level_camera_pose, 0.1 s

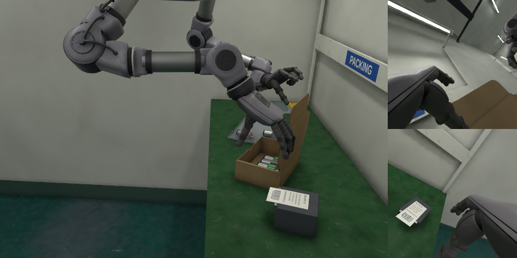R 171 344 720, -1 100 2, 95 1 -31, 93, tips 15 -8 124, 25 98 127, 5 102 125, -16 102 122, -39 99 104. L 359 336 1167, 42 37 -83, -17 93 33, 94, tips 15 8 124, 25 -98 127, 5 -103 126, -11 -40 65, -27 -38 59. Base. Camera 1434, 1 39 92, 100 -2 0
R543586430499600502595501469093t500500500i500500500m500500500r500500500l500500500 L590584542542537417483593533094t500500500i500500500m500500500r500500500l500500500 B500500500

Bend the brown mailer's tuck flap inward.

R542592435499600508598503480093i501504498 L595587540542537417483593533094i500495499
